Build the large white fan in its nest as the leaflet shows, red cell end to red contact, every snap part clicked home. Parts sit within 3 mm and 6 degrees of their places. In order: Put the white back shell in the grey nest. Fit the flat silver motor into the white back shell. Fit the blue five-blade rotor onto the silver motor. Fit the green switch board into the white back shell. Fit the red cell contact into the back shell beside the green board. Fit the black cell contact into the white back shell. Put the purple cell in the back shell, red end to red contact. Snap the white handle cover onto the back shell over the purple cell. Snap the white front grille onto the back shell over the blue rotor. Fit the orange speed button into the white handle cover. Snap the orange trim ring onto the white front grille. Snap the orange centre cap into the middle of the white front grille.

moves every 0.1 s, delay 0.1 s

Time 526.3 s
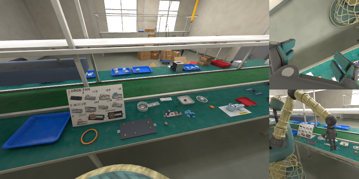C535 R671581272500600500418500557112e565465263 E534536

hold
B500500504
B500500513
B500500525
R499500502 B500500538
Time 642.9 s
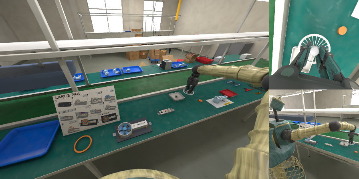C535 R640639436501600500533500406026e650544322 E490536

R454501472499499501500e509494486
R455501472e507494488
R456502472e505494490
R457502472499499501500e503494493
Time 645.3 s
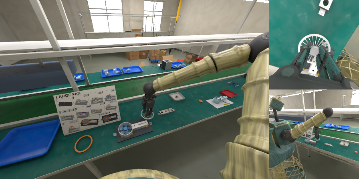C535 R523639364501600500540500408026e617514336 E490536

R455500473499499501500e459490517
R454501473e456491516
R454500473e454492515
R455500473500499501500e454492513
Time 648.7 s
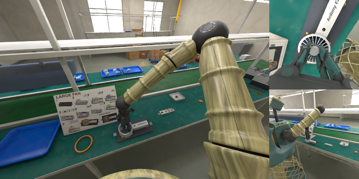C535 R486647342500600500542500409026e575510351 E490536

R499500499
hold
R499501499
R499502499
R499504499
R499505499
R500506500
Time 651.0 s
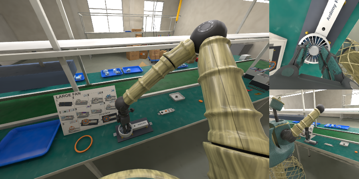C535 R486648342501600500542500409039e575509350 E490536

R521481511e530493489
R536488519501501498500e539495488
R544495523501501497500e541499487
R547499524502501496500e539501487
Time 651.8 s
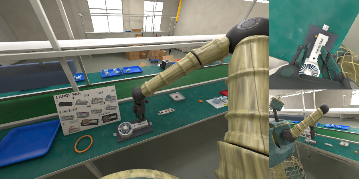C535 R518641358507600503538500408036e607508339 E490536

R547499525502502495500e529502485
R547499525502502495500e527502485
R547499525502502495500e526503485
R547500524502502495500e524504485
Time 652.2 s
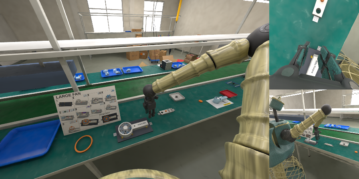C535 R538641369513599505536500407036e621510332 E490536

R547500524502502495500e522504485
R547500524502502495500e521504486
R547499525502502495500e520505487
R546500525502501495500e519505488
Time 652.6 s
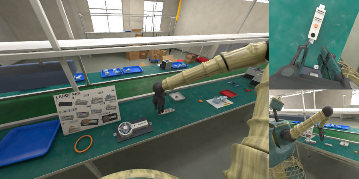C535 R559641379519598506533500406036e631512325 E490536

R544506523502501496500e515508491
R538512520502501496500e511509496
R523517512501501497500
R509519505
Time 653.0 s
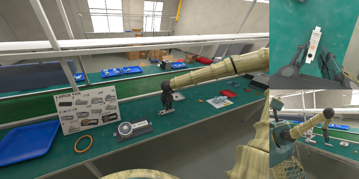C535 R576644388524597508531500405036e636516323 E490536

R501512501
R500503500
hold
hold
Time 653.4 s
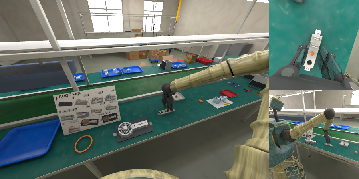C535 R578649388525597508531500405036e635517325 E490536

R499500500
R499500500
hold
hold
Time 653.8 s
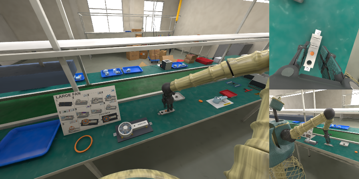C535 R578649388525597508531500405036e635517325 E490536

hold
R500506501500500500490
R501512501
R500514501e499508507
R500511500
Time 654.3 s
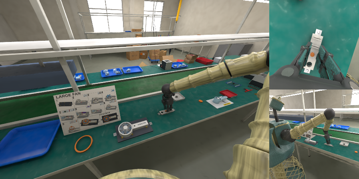C535 R578653389525597508531500405026e635519327 E490536

R500507499
hold
R499500500
R500500500500500500482
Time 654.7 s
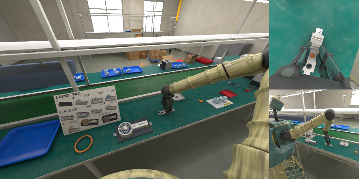C535 R578655389525597508531500405026e634520328 E490536

hold
hold
R499500500
hold
hold
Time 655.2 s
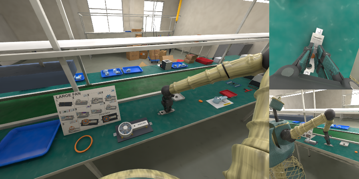C535 R578655389525597508531500405013e634520328 E490536

hold
R500494500
R500487500
R498476498e504490489
R493468496e503487487
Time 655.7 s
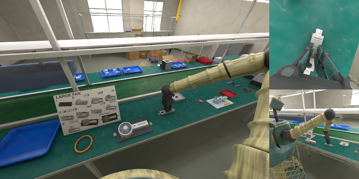C535 R578651389525597508531500405013e635518325 E490536

R479470488e494484493
R465478480e483482502
R456489477e475484511
R453497474e471488516
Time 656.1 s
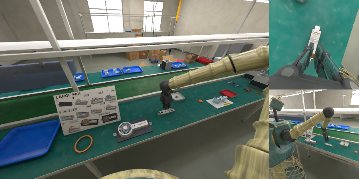C535 R567640383525597508531500405013e629510325 E490536

R453501473e468490517
R453501474e467490517
R452500474e464491518
R452500473e462490517
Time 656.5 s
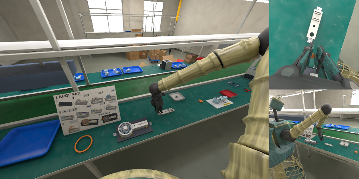C535 R547640371525596508531500405013e614505332 E490536

R452501473e460493517
R453501474e459495516
R453501474e457495515
R453501473e456496514
